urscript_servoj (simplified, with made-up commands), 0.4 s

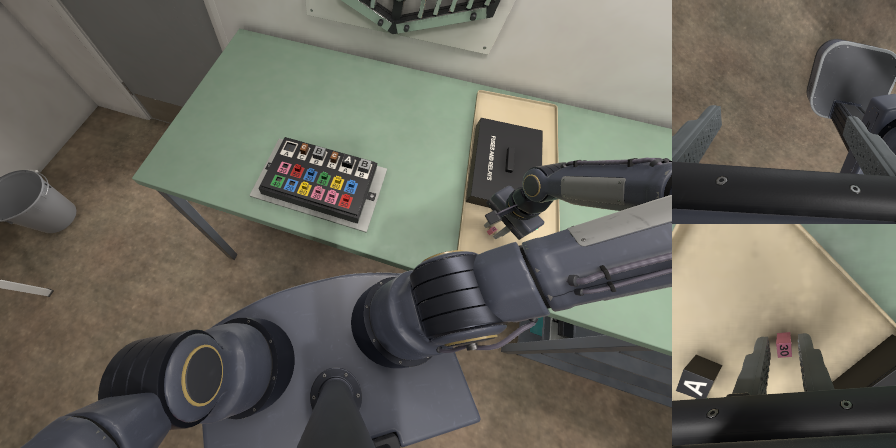R joints 96 33 44 120 -67 35 -109, 217 -485 29, 0 0 -100, 97 26 0, 25. L joints -7 -30 -33 106 -34 91 -20, 171 460 357, 0 0 -100, 10 -99 0, 110. Torso joints 575. Base. Head -15 66. Camera 28 -16 745, 39 -10 -91, -26 -97 0
right: servoj([1.6797, 0.5782, 0.7607, 2.0864, -1.1713, 0.6094, -1.9054])
right: rq_move(198)
left: servoj([-0.1301, -0.5321, -0.5686, 1.8472, -0.5995, 1.5948, -0.3555])
left: rq_move(0)
set_torso([0.575])
set_base([0.000, 0.000, 0.0000])
set_head([-0.2603, 1.1532])

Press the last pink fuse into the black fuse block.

right: servoj([1.6788, 0.5802, 0.7597, 2.0843, -1.1720, 0.6097, -1.9056])
right: rq_move(255)
